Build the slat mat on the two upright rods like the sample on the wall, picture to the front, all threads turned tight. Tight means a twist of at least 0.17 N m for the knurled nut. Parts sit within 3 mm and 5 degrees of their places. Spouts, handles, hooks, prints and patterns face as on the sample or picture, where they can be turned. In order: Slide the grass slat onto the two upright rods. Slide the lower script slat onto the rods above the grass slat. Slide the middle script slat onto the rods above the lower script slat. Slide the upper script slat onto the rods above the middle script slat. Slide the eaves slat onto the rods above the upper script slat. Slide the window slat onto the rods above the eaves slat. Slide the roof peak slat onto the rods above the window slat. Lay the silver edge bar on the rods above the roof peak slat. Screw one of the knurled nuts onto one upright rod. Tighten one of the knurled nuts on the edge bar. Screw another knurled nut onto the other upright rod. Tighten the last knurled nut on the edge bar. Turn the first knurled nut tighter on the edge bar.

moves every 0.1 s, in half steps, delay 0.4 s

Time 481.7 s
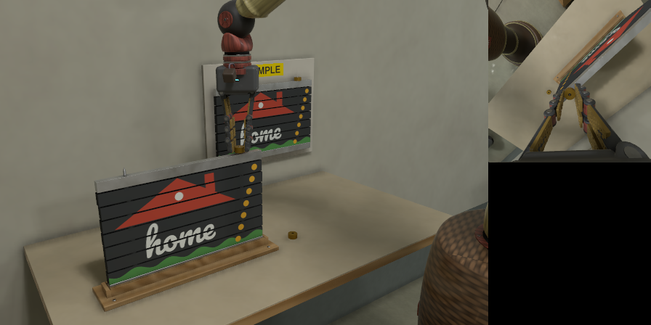C517 R496559502500600500403500526023e575444449

R504494501501618502510
R504494501501618502509
R502494501500610500500
R502494501500572500500
hold
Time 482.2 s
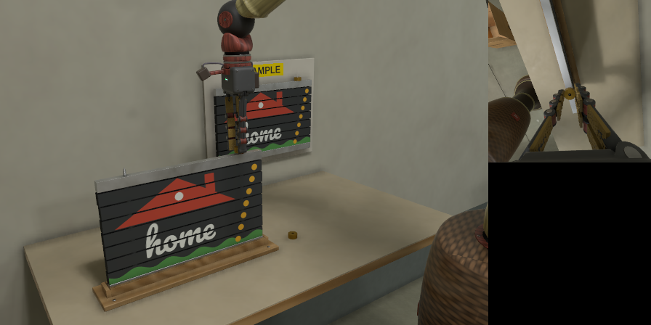C517 R496559501500600500484500599023e575444449

hold
Re491498505
hold
hold
hold
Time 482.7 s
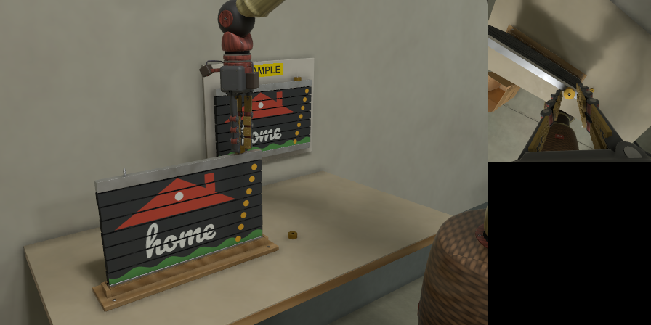C517 R496559502500600500536500593032e575444449

hold
R504498499500454500500
R504498499500408500500
R504496501500384500500
R504496501500384500500
R502496501500382500500
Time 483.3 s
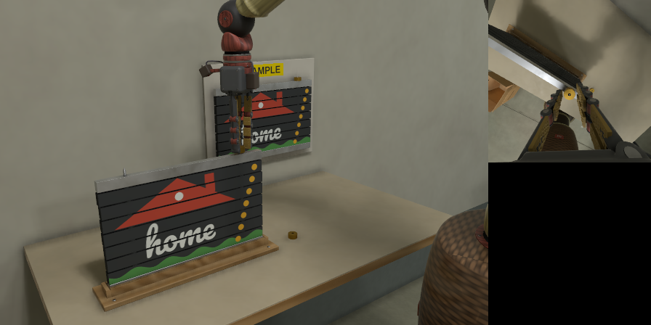C517 R496559502500600500533500594032e575443449

R502498499500382500500
R502498499500382500500
R504498499500382500500
R504496501500382500500
R504496501500382500500
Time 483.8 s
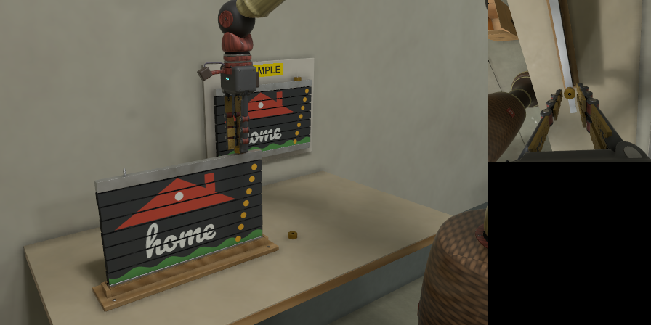C517 R496559502500600500446500584032e575443449

R504496501500382500500
R502498501500382500500
R502498501500382500500
R502498499500384500500
R504496499500384500500
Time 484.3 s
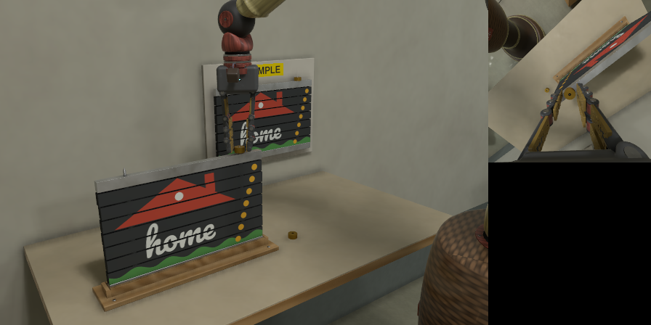C517 R496559502500600500401500485032e575443449

R504496499500382500500
R504496501500382500500
R502498501500382500500
R502498501502382499500
R502498499502382501500
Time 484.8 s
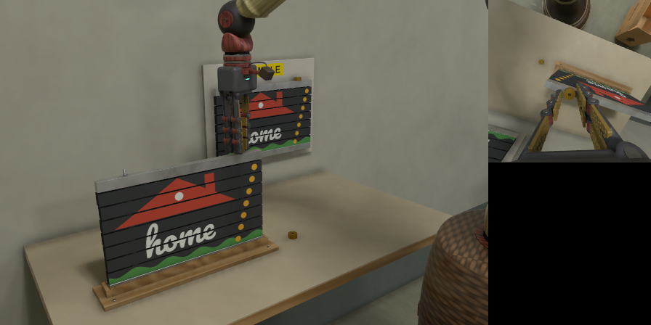C517 R496559501500600500462500407032e575443449

R502496499501382502500
R504496501500382500500
R504496501500382500500
R502498501500382500500
R502496499500382500500
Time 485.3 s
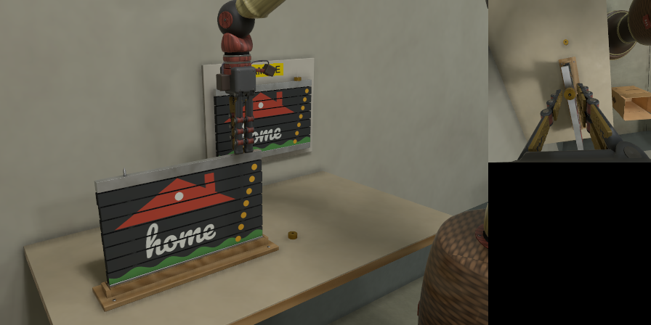C517 R496559501500600500561500421032e575443449

R504496499500382500468
R504496499500384500500
R502496501500390500500
R502496501501428502500
hold
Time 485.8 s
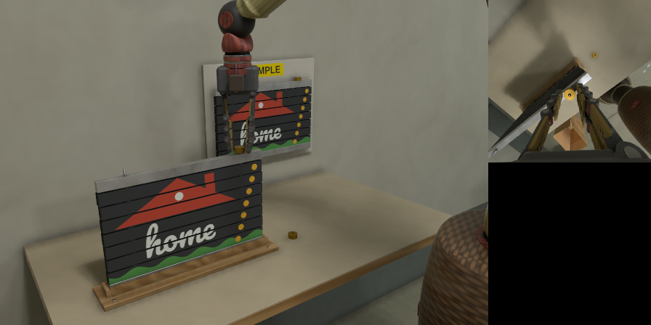C517 R496559502500600500600500503032e575444449

R504498501500496500500
Re487498506
hold
hold
hold
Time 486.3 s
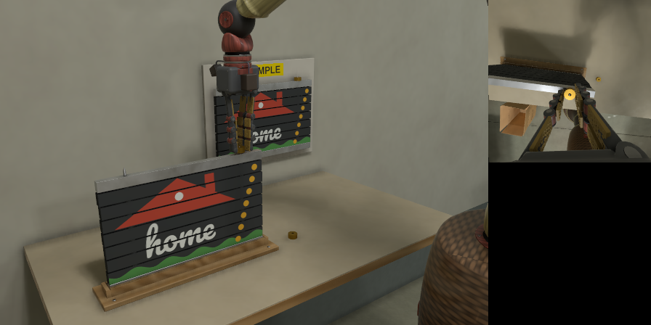C517 R496559501500600500572500569023e575444449

R504496501500546500500
R504496501500594500500
R504496501500616500500
R504496501500618500500
R504496501500618500500
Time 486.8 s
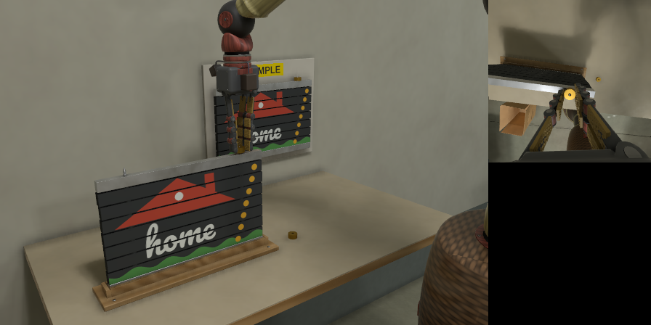C517 R496559502500600500572500569023e574443449

R504496501500618500500
R504496501500618500500
R504496501500618500500
R504496501500618500500
R504496499500618500500
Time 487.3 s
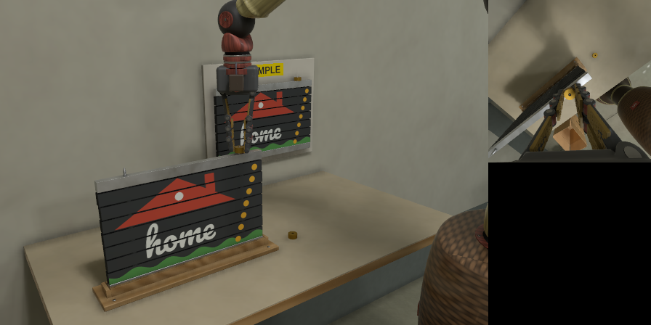C517 R496559502500600500596500473023e575443449

R504496499500618500500
R502496501501618502500
R502496501501618502500
R502496501500618500500
R502496499500618500500
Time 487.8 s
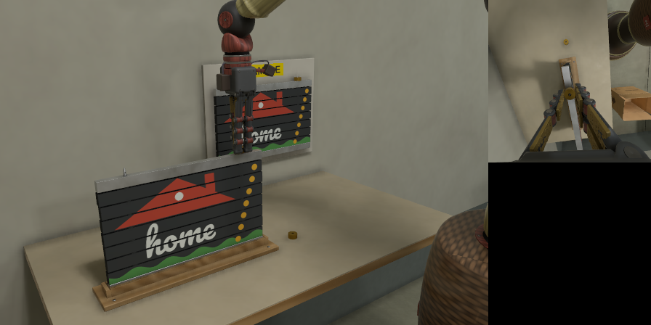C517 R496559502500600500535500406023e575443449

R502496499501618502500
R504496499501618502500
R504496499501618502500
R502496501498620501500
R502496501498620501500
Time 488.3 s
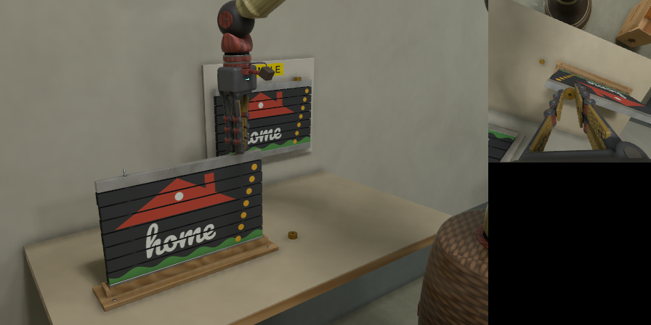C517 R496559502501600500429500430023e575443449

R502496501501618502500
R504496499501618502500
R504496499501618502500
R502496501501618502500
R502496501501618502500
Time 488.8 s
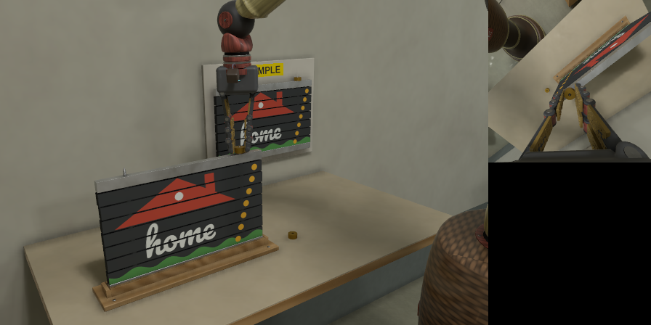C517 R496559502501600500404501527023e574444449

R502496501501618502510
R504496501501618502509
R504496501500610500500
R504496501500572500500
R502496499500530500500
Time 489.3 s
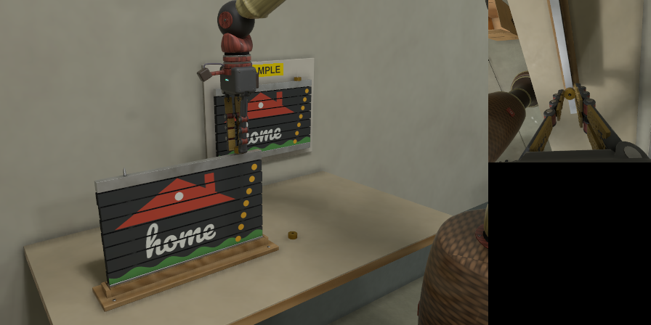C517 R496559502500600500475500597023e575444449

hold
hold
hold
hold
R504498501500452500500
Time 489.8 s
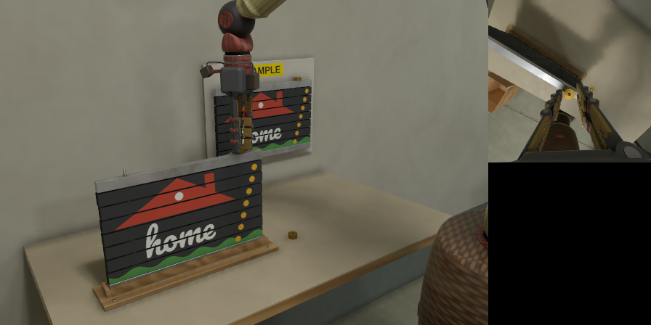C517 R496559502500600500537500593032e575444449

R502498501500406500500
R502496501500384500500
R502496501501384502500
R504496499501382502500
R504496499500382500500
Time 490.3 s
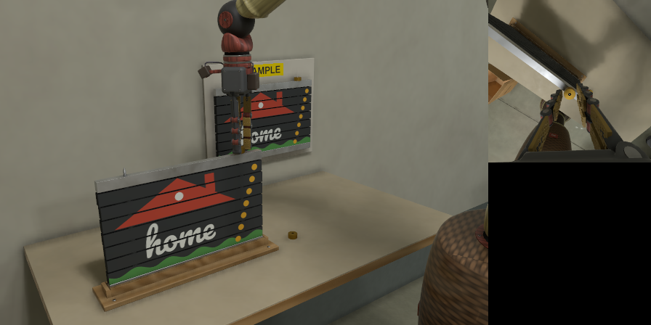C517 R496559502500600500507500600032e575444449

R504496499500382500500
R502496501500382500500
R502496501500382500500
R502496501502382499500
R504498501502382499500
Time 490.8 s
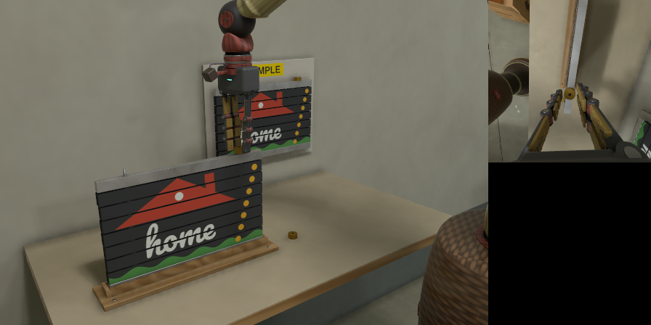C517 R496559501500600500417500556032e575444449

R504496499500382500500
R504496499500382500500
R502496501500382500500
R502498501500382500500
R502498501500382500500
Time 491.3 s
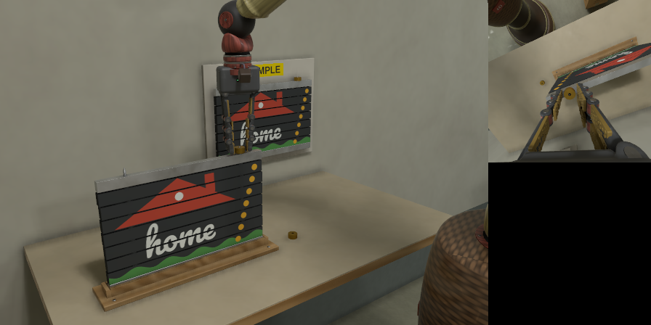C517 R496559501500600500410500457032e575444449

R504496501500382500500
R504496499502382499500
R502496499502382499500
R502498499500382500500
R502496501500382500500
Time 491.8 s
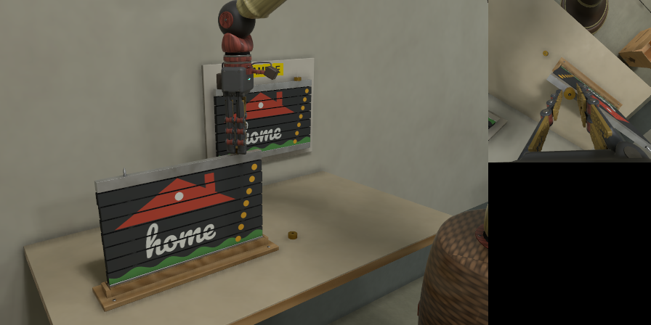C517 R496559502500600500482500402032e575444449

R504498501500382500500
R504496501500382500500
R504498499500382500500
R502496499500382500500
R502496499500382500468
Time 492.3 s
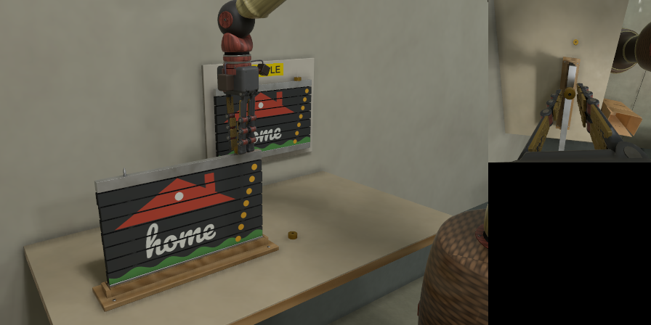C517 R496559502500600500582500443032e575444449

R502496501500382500500
R504498501500390500500
R504498501501428502500
R504496499501470502500
Re488496510
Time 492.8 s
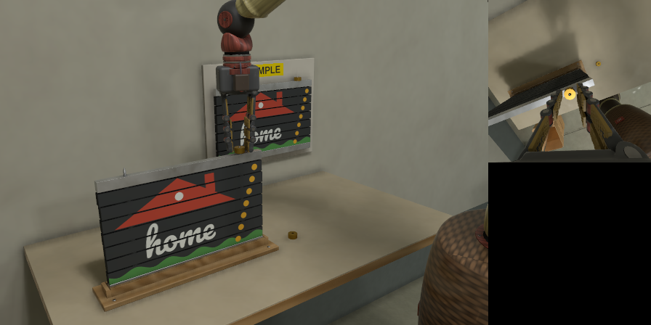C517 R496559502500600500590500543032e575444449

hold
hold
hold
hold
R504496501500546500500
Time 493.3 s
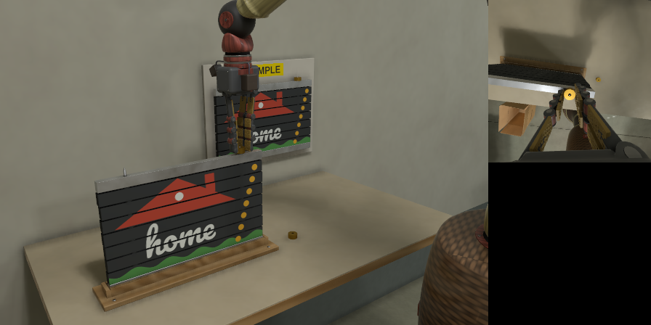C517 R496559502500600500572500570023e575443449

R504496501500594500500
R504496501500616500500
R504496501498618501500
R504496501498618501500
R502496501500618500500
R502496499500618500500
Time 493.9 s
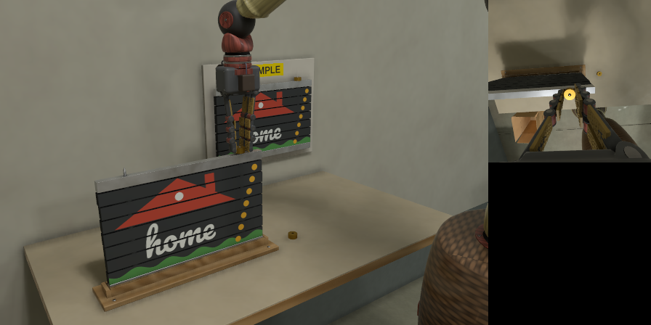C517 R496559502500600500594500534023e575443449

R504496499500618500500
R504496499501618502500
R502496499501618502500
R502496501498618501500
R502496501498618501500
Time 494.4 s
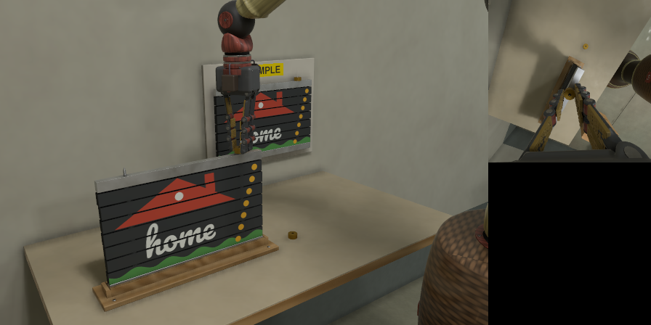C517 R496559502500600500583500445023e575443449

R502496499501618502500
R504496499501618502500
R502496499501618502500
R502496501498618501500
R502496501498618501500
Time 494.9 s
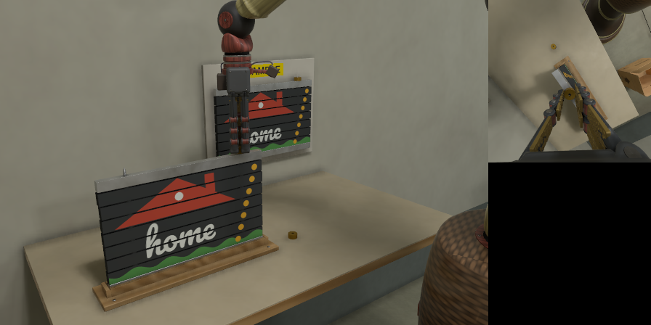C517 R496559502501600500494500400023e574444449

R502494501501618502500
R504494499501620502500
R504494499501620502500
R504494501501618502500
R502494501501618502500
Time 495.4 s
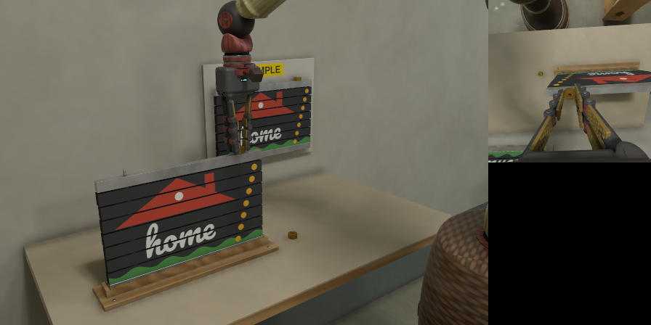C517 R496559502501600500407501464023e574444449

R502494501501618502500
R502494501501618502500
R504494501501618502500
R504494501501618502510
R504494501500618500509
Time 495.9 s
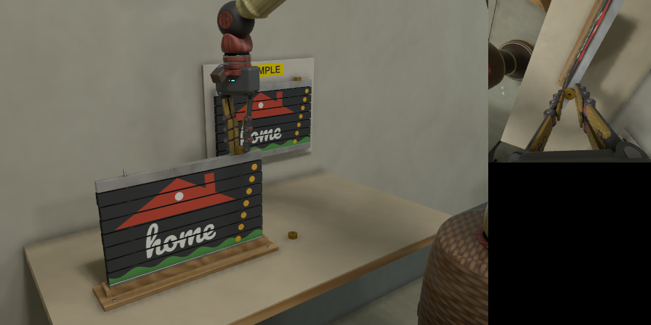C517 R496560501500600500416500555023e575444449

R504494501500610500500
R504494501500572500500
hold
hold
R502498499500500500500
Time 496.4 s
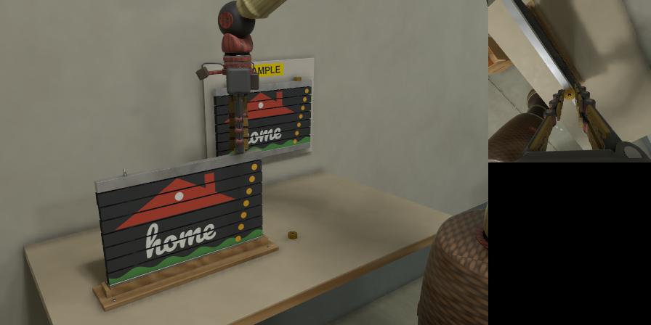C517 R496560501500600500505500600023e575444449

hold
hold
hold
R504496501500454500500
R502498501500406500500
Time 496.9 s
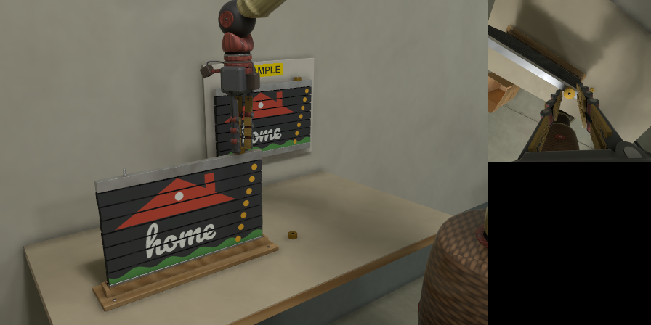C517 R496559502500600500537500593032e575444449

R502498501500384500500
R502498499500382500500
R504496499500382500500
R504496499500382500500
R504496501500382500500
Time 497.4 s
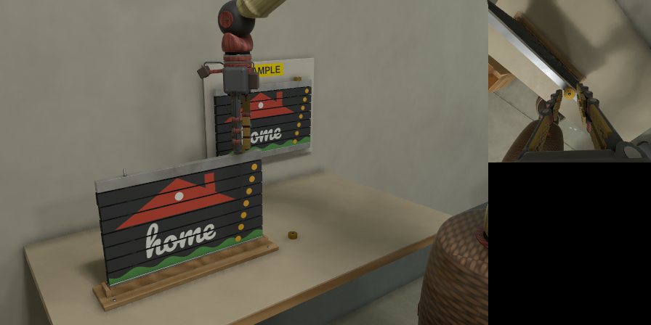C517 R496559502500600500496500600032e575444449

R502496501500382500500
R502498501500382500500
R504498499500382500500
R504498499500382500500
R502496501500382500500
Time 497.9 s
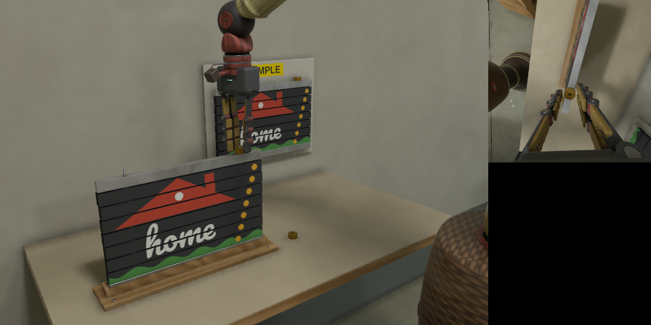C517 R496559502500600500412500547032e575444449

R502496501500382500500
R504498501500382500500
R504498499500382500500
R504498499500382500500
R502496501500382500500
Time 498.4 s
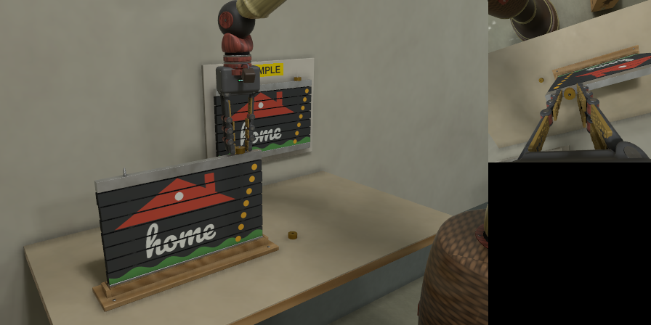C517 R496559502500600500415500447032e575444449

R502496501500382500500
R502496501500382500500
R504498499500382500500
R504498499502382499500
R504498499501382502500
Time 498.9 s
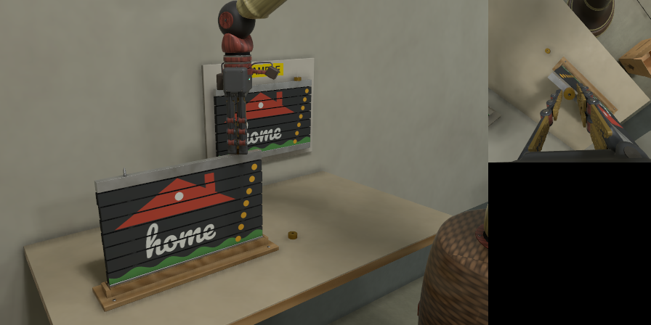C517 R496559502500600500503500400032e575444449

R502496501500382500500
R502496501500382500500
R502496501500382500500
R504498499500382500468
R504498499500382500500
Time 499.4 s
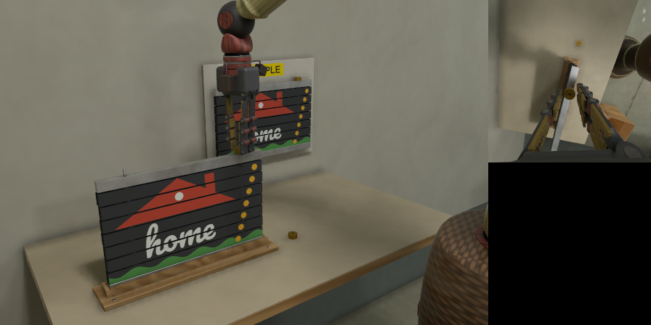C517 R496560501500600500583500444032e575444449

R504496499501390502500
R502496501501428502500
hold
hold
R504498501500500500500
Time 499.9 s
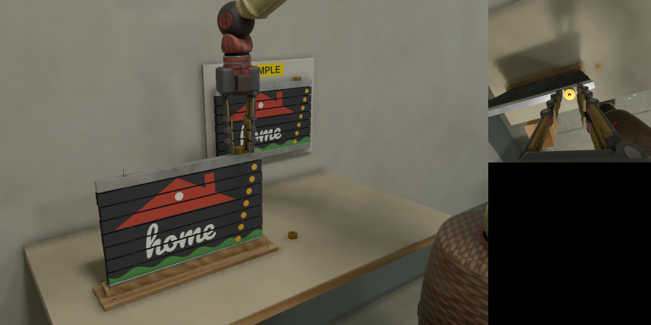C517 R496560501501600500590500543032e575444449

hold
hold
R504498501500546500500
R504498501500594500500
R504498501500618500500
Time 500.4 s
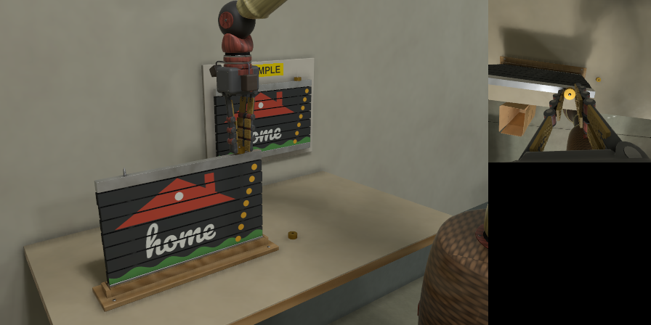C517 R496560502500600500572500570023e575444449

R504498501498618501500
R504498501498618501500
R504496501500620500500
R504496501500620500500
R504496501500620500500
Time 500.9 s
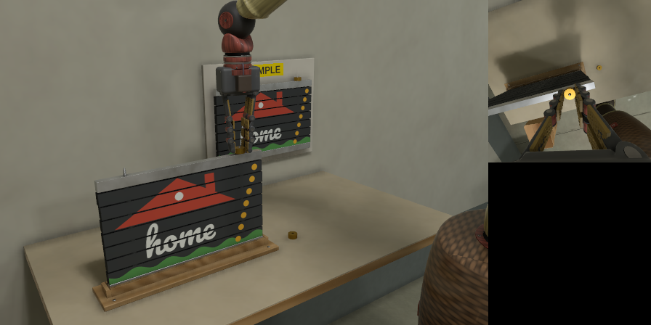C517 R496560501500600500599500515023e575444449

R504496501500618500500
R504496501500618500500
R504496501500618500500
R504496501500620500500
R504496501498620501500
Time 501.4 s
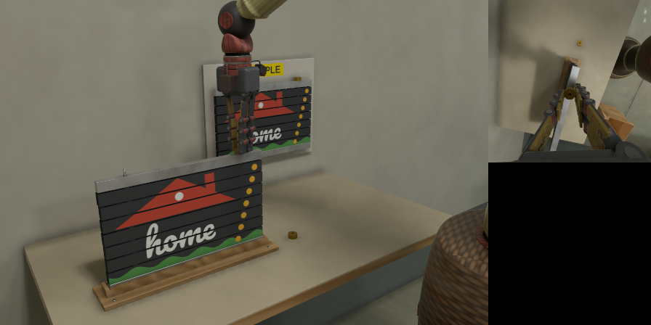C517 R496560502500600500562500422023e575444449

R502496501499618502500
R502496501500618500500
R504496499500618500500
R504496499500618500500
R502496499501618502500
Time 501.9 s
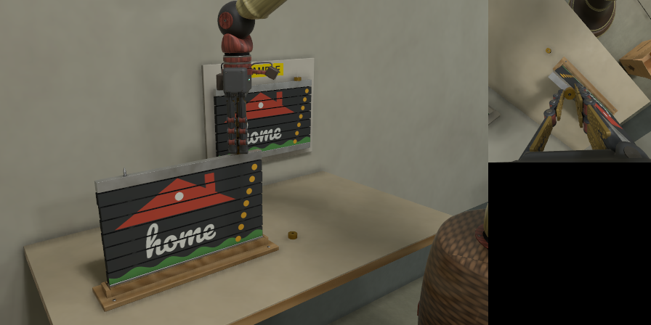C517 R496560502500600500464500407023e575444449

R502496501501618502500
R502496501500618500500
R502496499499618502500
R502496499501620502500
R502496499501620502500
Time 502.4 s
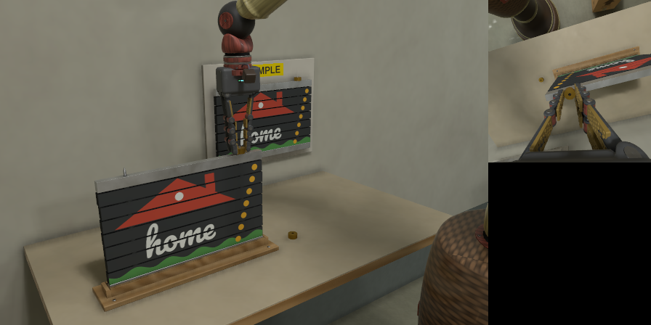C517 R496560502500600500401500485023e575444449

R502496501501618502500
R502496501501618502500
R502496501501618502510
R502496501501618502509
R504496501501610502500
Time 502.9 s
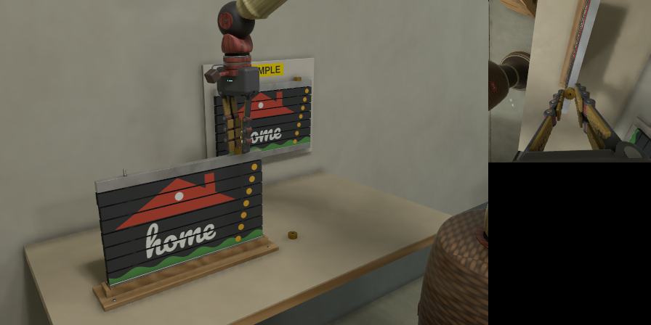C517 R496560502500600500438500578023e575444449

R504496499501572502500
R504496499500530500500
hold
hold
hold
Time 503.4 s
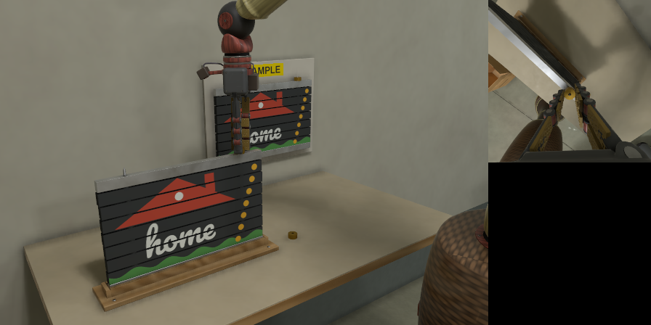C517 R496560502500600500531500595028e575444449

hold
R504496501500452500500
R502498501500406500500
R502498501500384500500
R502498499500382500500
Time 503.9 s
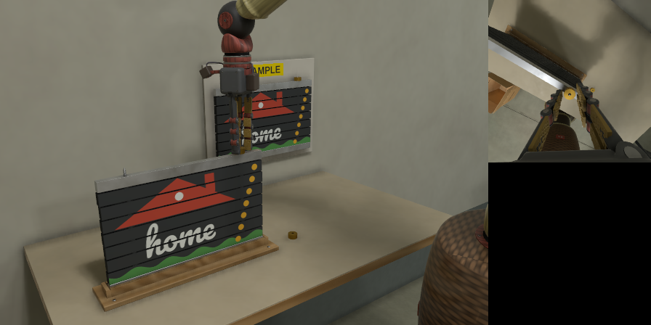C517 R496560502500600500537500593032e575444449

R504496499500382500500
R504496499500382500500
R504498501500382500500
R502498501500382500500
R502498501500382500500
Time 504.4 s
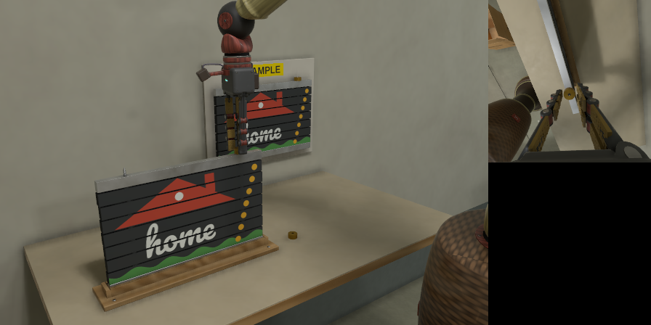C517 R496560502500600500447500585032e575445449

R502496501500382500500
R504496499500382500500
R504496499500382500500
R504498499500382500500
R502498501500382500500
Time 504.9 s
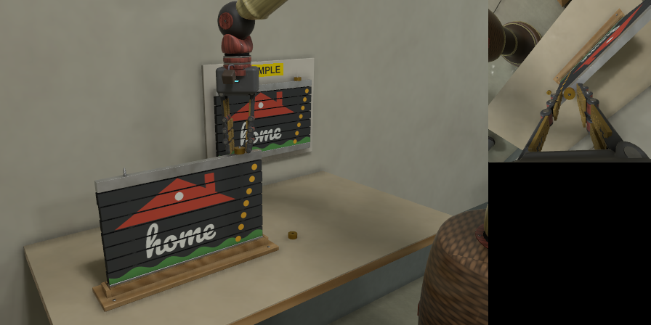C517 R496560502500600500400500507032e575445449

R502498501500382500500
R502498501500382500500
R504496501500382500500
R504496501500382500500
R502496499502382499500
